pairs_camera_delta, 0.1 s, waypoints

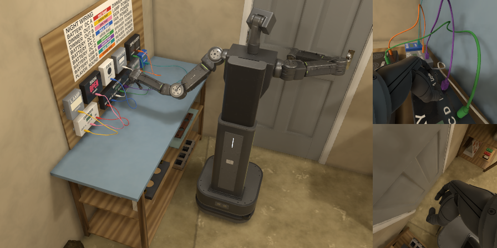R 680 -366 2315, -49 20 85, 79 51 33, 12, tips 14 22 91, 14 56 92, 6 37 63, -8 34 56, -18 33 50. L -390 -276 2281, -69 40 60, -36 53 -77, 12, tips 14 -22 91, 14 -57 91, 5 -37 62, -8 -33 56, -18 -33 50. Base. Camera 2120, 3 -77 -64

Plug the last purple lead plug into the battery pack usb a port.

R: position x=+1 y=+0 z=+0 rotation rx=+0.0 ry=+0.2 rz=+0.7 grip=-1 thumb thumb_x=+0 thumb_y=+0 thumb_z=+0 index index_x=+0 index_y=+0 index_z=+0 middle middle_x=+0 middle_y=+0 middle_z=-2 ring ring_x=+0 ring_y=+0 ring_z=+0 little little_x=-1 little_y=+0 little_z=+0 | L: position x=+31 y=-8 z=-20 rotation rx=-1.5 ry=-3.3 rz=-1.6 grip=+2 thumb thumb_x=+0 thumb_y=+1 thumb_z=+0 index index_x=+0 index_y=-1 index_z=+0 middle middle_x=+0 middle_y=+0 middle_z=+0 ring ring_x=+0 ring_y=+0 ring_z=+0 little little_x=-1 little_y=+0 little_z=-1 | base forward=+0 left=+0 turn_left=+0.0
